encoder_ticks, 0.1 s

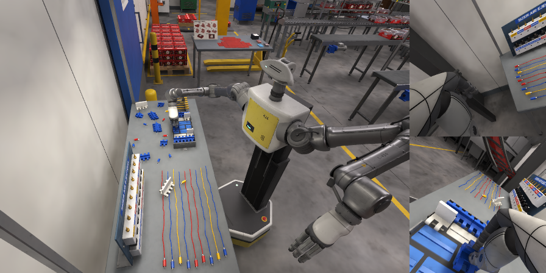R joints -14 61 20 112 99 -85 -59, 394 -513 101, 0 3 -100, 37 93 3, 0, tips 17 40 134, 18 58 135, 7 48 68, -11 46 61. L joints 48 140 -54 132 114 -36 15, 404 538 404, 0 0 -100, -100 0 0, 104, tips 9 10 133, 25 -112 135, 6 -113 135, -11 -113 131. Torso joints 817. Base. Camera 844 563 1066, -41 -61 -68, -86 51 5
1885,2739,2280,3323,3177,1083,1376,0,17,40,134,18,58,135,7,48,68,-11,46,61,2599,3638,1436,3548,3340,1640,2223,104,9,10,133,25,-112,135,6,-113,135,-11,-113,131,817,0,0,2048

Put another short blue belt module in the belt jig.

1884,2738,2279,3327,3174,1087,1383,0,19,58,127,21,39,128,7,48,68,-11,46,61,2599,3638,1436,3548,3340,1639,2223,104,9,10,133,25,-112,135,6,-113,135,-11,-113,131,817,0,0,2048
